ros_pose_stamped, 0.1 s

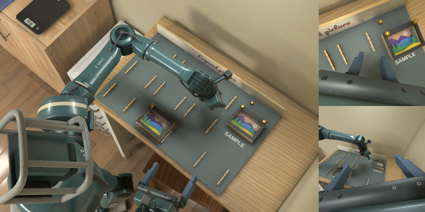R 376 -17 1288, 51 82 -26, 84 -42 34, 110. L 562 321 1003, 42 9 -90, 18 -98 -1, 40. Base. Camera 381 -289 2379, -3 40 -92, 100 -5 -5
right_pose: {position: {x: 0.3761, y: -0.0171, z: 1.2881}, orientation: {x: -0.613, y: -0.503, z: -0.577, w: 0.196}}
right_gripper: {position: 0.1100}
left_pose: {position: {x: 0.5623, y: 0.3206, z: 1.0026}, orientation: {x: -0.972, y: -0.089, z: -0.217, w: 0.027}}
left_gripper: {position: 0.0398}
base: {forward: 0.0000, left: 0.0000, turn_left: 0.000}

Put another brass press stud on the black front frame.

right_pose: {position: {x: 0.3759, y: -0.0172, z: 1.2879}, orientation: {x: -0.612, y: -0.503, z: -0.577, w: 0.197}}
left_pose: {position: {x: 0.6086, y: 0.3186, z: 0.9975}, orientation: {x: -0.958, y: -0.169, z: -0.226, w: 0.045}}
